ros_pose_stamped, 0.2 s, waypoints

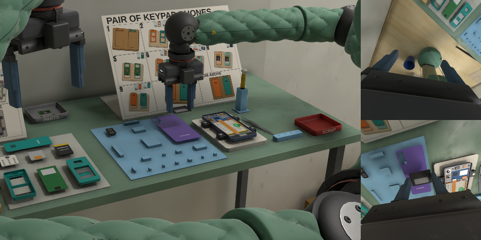R 712 -204 66, 0 0 -100, -39 -92 0, 51. L 549 328 302, 0 0 -100, 0 -100 0, 110. Camera -111 798 604, 58 -71 -41, -77 -64 3
right_pose: {position: {x: 0.7118, y: -0.2043, z: 0.0656}, orientation: {x: 0.980, y: -0.200, z: -0.001, w: 0.002}}
right_gripper: {position: 0.0513}
left_pose: {position: {x: 0.5493, y: 0.3276, z: 0.3020}, orientation: {x: -1.000, y: 0.000, z: 0.001, w: 0.000}}
left_gripper: {position: 0.1100}

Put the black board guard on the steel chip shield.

right_pose: {position: {x: 0.6840, y: -0.2481, z: 0.0640}, orientation: {x: 0.980, y: -0.200, z: -0.003, w: 0.004}}
right_gripper: {position: 0.0490}
left_pose: {position: {x: 0.5495, y: 0.3279, z: 0.3019}, orientation: {x: -1.000, y: 0.000, z: 0.000, w: 0.001}}
